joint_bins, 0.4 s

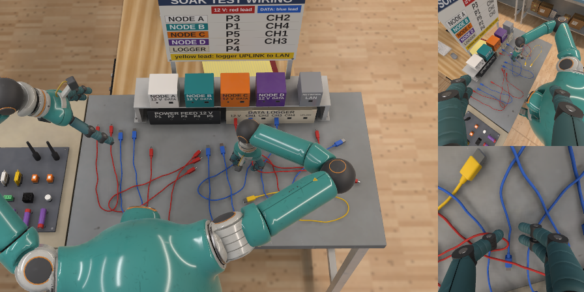R joints 50 92 -48 123 84 -77 -9, 367 -365 888, 4 -3 -100, 56 83 0, 24, tips 0 -21 146, 12 20 147, -12 20 147. L joints 129 59 -37 96 -54 96 -71, 295 29 1414, 19 -60 -78, -95 -30 0, 126, tips 0 75 145, 12 -74 147, -12 -74 147. Torso joints 469. Base. Camera -428 -143 2433, 50 -8 -86, -19 -98 -2

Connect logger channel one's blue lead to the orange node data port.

138 136 137 120 148 118 116 50 128 128 128 128 128 128 128 128 128 128 128 128 128 128 128 128 255 128 128 128 128 128 128 128 128 128 128 128 128 128
